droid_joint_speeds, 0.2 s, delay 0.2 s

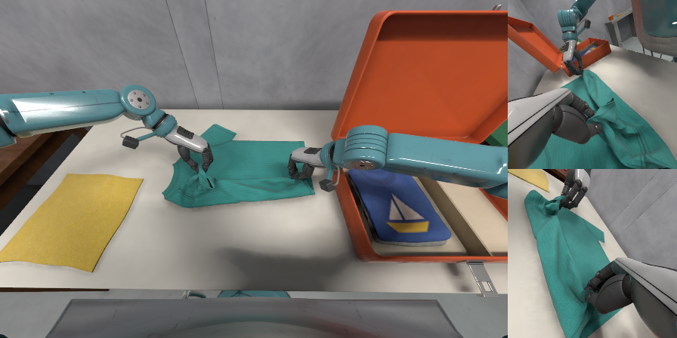R joints 82 53 -87 126 52 -58 44, 456 -134 54, -6 1 -100, 80 59 -4, 0, tips 15 47 121, 22 56 125, 5 56 124. L joints 104 47 -109 94 128 -56 -51, 472 164 73, -22 1 -98, -8 100 2, 0, tips 17 -44 123, 21 -58 126, 4 -51 123. Torso joints 227. Base. Head 0 54. Camera 174 0 491, 58 0 -81, 0 -100 0

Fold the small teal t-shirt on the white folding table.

[0.08, 0.19, -0.02, 0.18, 0.18, -0.06, 0.06, 1.00, 0.000, 0.000, 0.000, 0.000, 0.000, 0.000, 0.000, 0.000, 0.000, 0.26, 0.16, -0.21, 0.43, -0.14, 0.24, 0.19, 1.00, 0.000, 0.000, 0.000, 0.000, 0.000, 0.000, 0.000, 0.000, 0.000, -0.004, 0.000, 0.000, 0.00, 0.00, 0.00]
